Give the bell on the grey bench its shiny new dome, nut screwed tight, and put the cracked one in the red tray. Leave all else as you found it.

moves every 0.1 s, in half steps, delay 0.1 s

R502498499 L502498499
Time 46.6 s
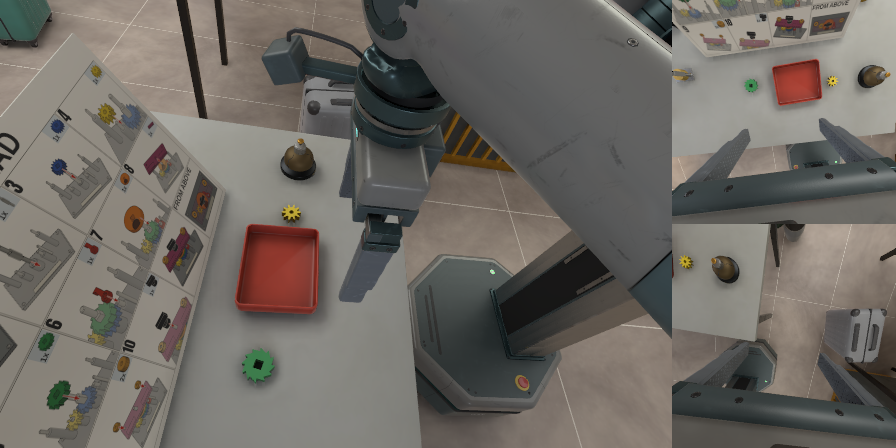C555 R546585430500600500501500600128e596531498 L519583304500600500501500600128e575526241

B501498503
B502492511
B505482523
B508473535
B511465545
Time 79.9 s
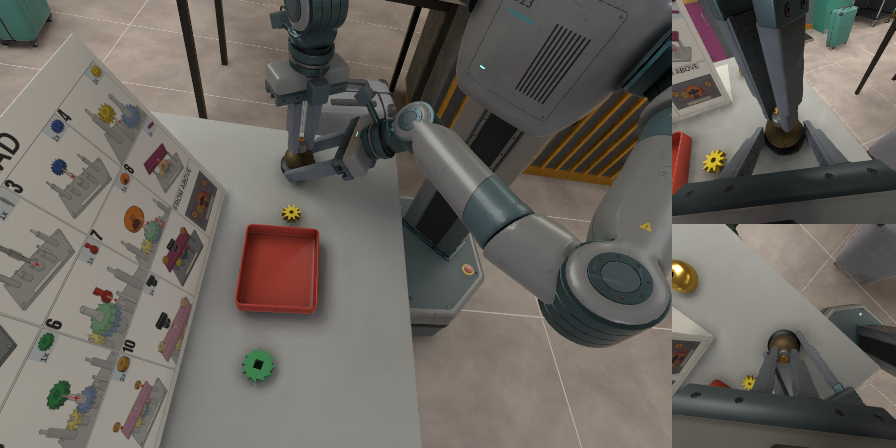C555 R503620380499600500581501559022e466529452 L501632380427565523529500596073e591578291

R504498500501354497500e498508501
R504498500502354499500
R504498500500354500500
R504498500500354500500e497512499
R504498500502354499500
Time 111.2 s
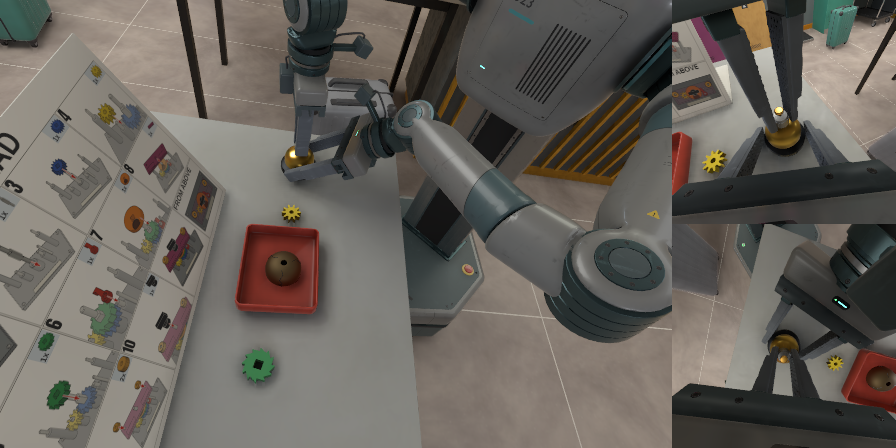C555 R503621380500600500503500400022e467526451 L501632380427565522529500596073e589573292

R504500498501640502500
R504500498500600500500
R504500498500556500500
hold
hold
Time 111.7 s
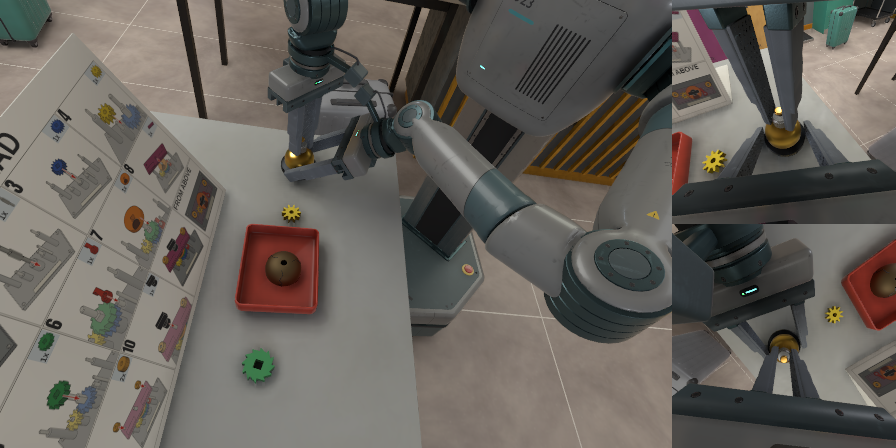C555 R503621380500600500428500430022e467524450 L501632380427565522529500596073e589573292

hold
hold
R504500500500456500511e499502498
R504500500500410500500
R504498500500372500500e496508502
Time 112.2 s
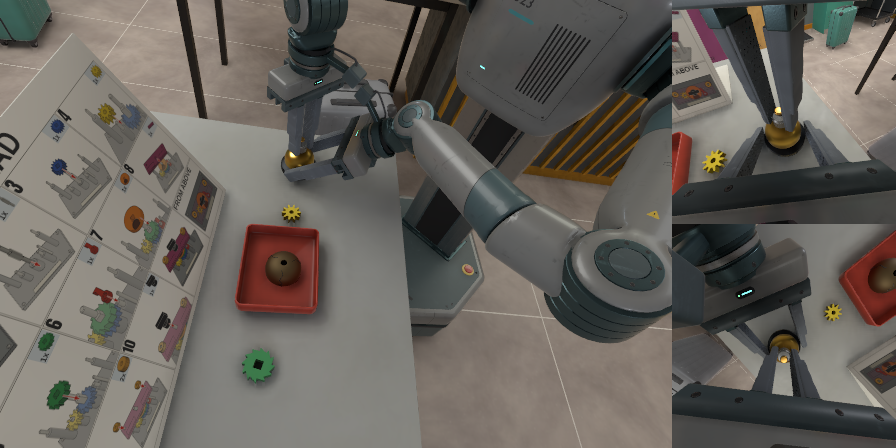C555 R503621380500600500434500425033e467524450 L501632380427565522529500596073e589573292

R503494501500358500500
R502494499500356500500e496510502
R503496501500354500500
R502498499500354500500e497510499
R503498501500354500500
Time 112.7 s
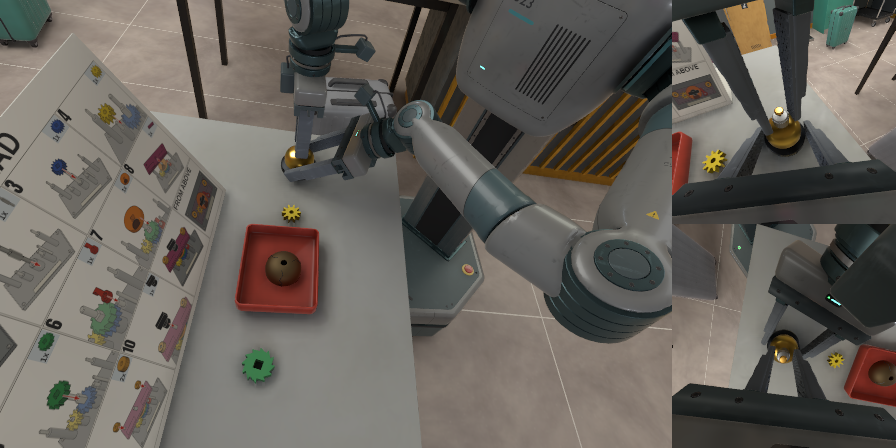C555 R503621379500600500518500402033e467526451 L501632380427565522529500596073e589573292

R503498501500354500500
R503498501500354500500e497512499
R503498501500354500500
R502498499500354500500
R504498500502354499500e496514500
